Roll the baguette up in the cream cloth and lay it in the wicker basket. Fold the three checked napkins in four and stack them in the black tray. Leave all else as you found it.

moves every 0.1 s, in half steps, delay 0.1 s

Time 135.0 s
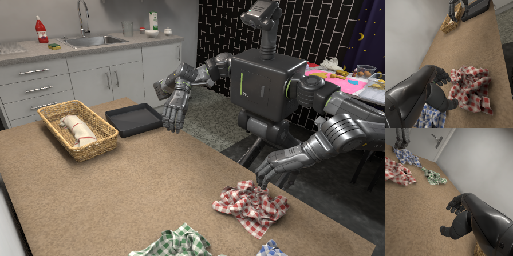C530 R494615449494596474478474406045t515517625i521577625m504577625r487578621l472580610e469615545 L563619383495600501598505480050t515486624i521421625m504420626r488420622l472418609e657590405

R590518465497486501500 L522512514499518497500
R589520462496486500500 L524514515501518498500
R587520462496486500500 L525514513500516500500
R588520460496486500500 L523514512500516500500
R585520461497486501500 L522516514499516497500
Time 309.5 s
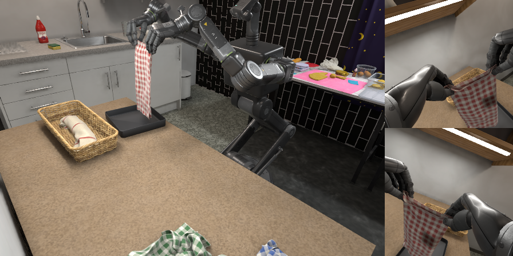C530 R439556536494587451429462441000t514537625i521551626m504549626r488547621l473549609e469556645 L459556508452587510578538549000t515459625i522446626m504449627r488453622l472451609e556574484

R495500545501502498500 L493502544500502500500e485496517
R498500530 L496500529e486498515
R502498514 L502498514
hold
L504496500
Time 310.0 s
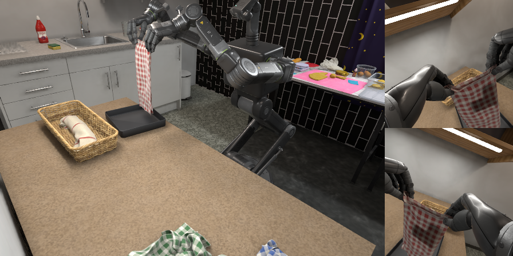C530 R438557545494587451428462441000t514537625i521551626m504549626r488547621l473549609e470559653 L457557517452587510579538548000t515459625i522446626m504449627r488453622l472451609e552573488

R503498499
hold
hold
hold
hold
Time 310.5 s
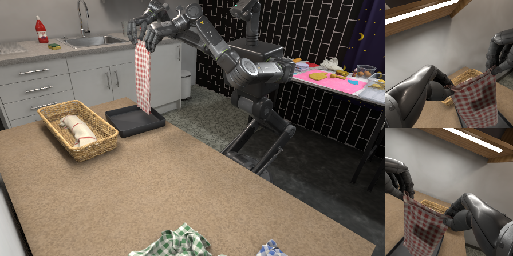C530 R438557545494587451428463441000t514537625i521551626m504549626r488547621l473549609e470559653 L457557517452587510579538548000t515459625i522446626m504449627r488453622l472451609e552573489

R505496498 L506496496
hold
hold
R504496500 L505498498
hold
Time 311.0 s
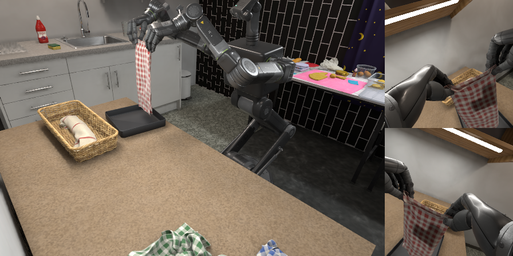C530 R438557545494587451428463441000t514537625i521551626m504549626r488547621l473549609e470558653 L457557517452587511579538548000t515459625i522446626m504449627r488453622l472451609e552573488

hold
hold
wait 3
R511500505 L512498506
R519504512500498500500 L521500515502498501500
R526508515500494500500 L529506522502496501500
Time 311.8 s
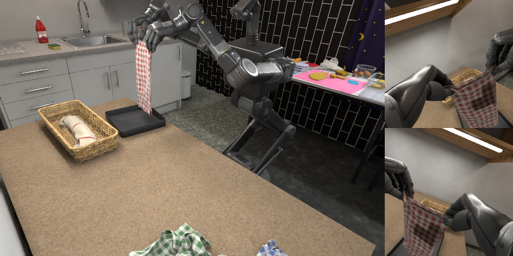C530 R439557545495587451428463441000t514537625i521551626m504549626r488547621l473549609e470559654 L458557517452587511579538548000t515459625i522446626m504449627r488453622l472451609e552573488

R523514516500492500500 L528510524500496500500
R516524508 L522518518501496498500
R504532502502496501500 L512524508501496498500
R498538495 L503536499
R493538492e498510504 L496540494
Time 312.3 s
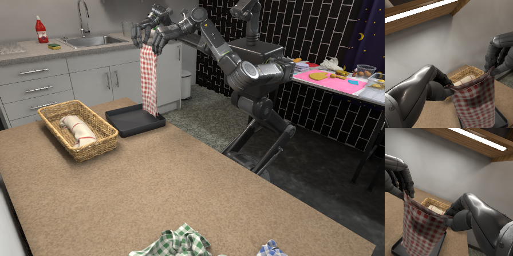C530 R442563548496587451431463438000t514537625i521551626m504549626r488547621l473549609e471562658 L463562521452587509577537552000t515459625i522446626m504449627r488453622l472451609e553576487

R489536490 L491540491
R484528487497502501500 L488532489499500502500
R479528485 L482530486499502502500
R476526481499502502500 L476528481
R475526478499502502500 L473528477499502502500
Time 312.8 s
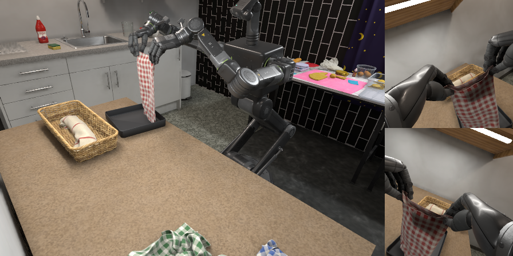C530 R437571545496587451431462439000t514537625i521551626m504549626r488547621l473549609e470565658 L459571519452587509577538551000t515459625i522446626m504449627r488453622l472451609e553582486

R475524478499502502500 L473524477
R476524481499502502500 L473524477
R478524482 L474524480499502502500e500510500
R476524481499502502500 L474524480
R476524481 L477522479498502504500
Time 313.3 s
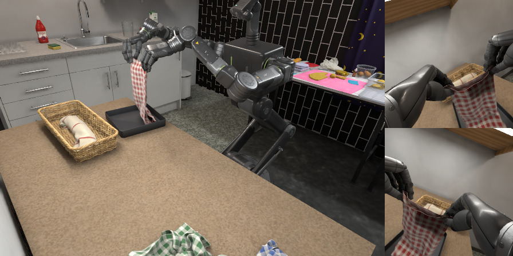C530 R431578540495587450430461440000t514537625i521551626m504549626r488547621l473549609e468567653 L451578514451587509578538550000t515459625i522446626m504449627r488453622l472451609e553586486

R476524481499502502500 L475524478
R476524481 L474524480
R476522481498502504500e495502479 L474524480
R476522481e495506479 L474522480499502502500
R476522481e494508477 L474524480
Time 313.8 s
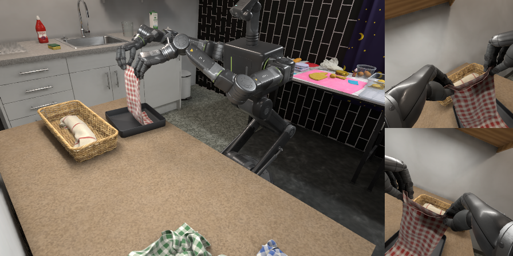C530 R424585535493586450430460441000t514537625i521551626m504549626r488547621l473549609e466570649 L444584508450586509578540549000t515459625i522446626m504449627r488453622l472451609e552589487

R477522479 L474522480
R474522480499502502500 L475526478499500502500
R476522481 L475522478498500504500
R476524481497502501500 L475524478
R476522481 L474522480501502503500
